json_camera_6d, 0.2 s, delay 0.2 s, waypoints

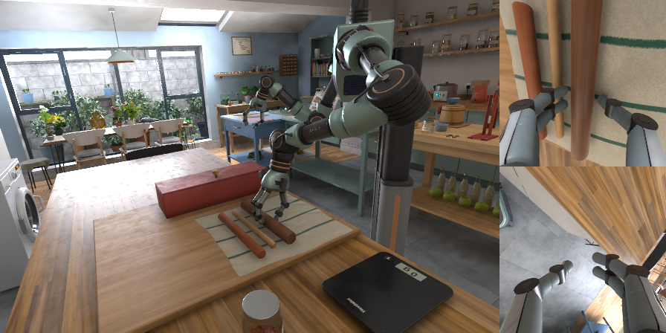R 6 -225 1489, -35 85 39, -90 -42 10, 28, tips 0 -23 145, 12 22 146, -12 22 146. L 55 154 845, -20 97 15, 84 9 53, 43, tips 0 31 146, 12 -30 147, -12 -30 146. Base. Camera 463, -6 -95 -31
{"right": {"position": [0.006, -0.225, 1.489], "rotation": [-0.246, 0.321, -0.915, -0.903, -0.420, 0.095], "gripper": 0.028, "thumb": [0.000, -0.023, 0.145], "index": [0.012, 0.022, 0.146], "middle": [-0.012, 0.022, 0.146]}, "left": {"position": [0.055, 0.154, 0.845], "rotation": [-0.495, -0.238, 0.836, 0.845, 0.094, 0.527], "gripper": 0.043, "thumb": [0.000, 0.031, 0.146], "index": [0.012, -0.030, 0.147], "middle": [-0.012, -0.030, 0.146]}, "base": [0.000, 0.000, 0.000]}

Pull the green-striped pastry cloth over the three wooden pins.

{"right": {"position": [0.002, -0.223, 1.486], "rotation": [-0.288, 0.313, -0.905, -0.895, -0.424, 0.138], "gripper": 0.027, "thumb": [0.000, -0.023, 0.145], "index": [0.012, 0.022, 0.147], "middle": [-0.012, 0.022, 0.147]}, "left": {"position": [0.054, 0.145, 0.842], "rotation": [-0.500, -0.227, 0.836, 0.843, 0.095, 0.530], "gripper": 0.043, "thumb": [0.000, 0.031, 0.146], "index": [0.012, -0.029, 0.147], "middle": [-0.012, -0.029, 0.146]}, "base": [0.000, 0.000, -0.001]}
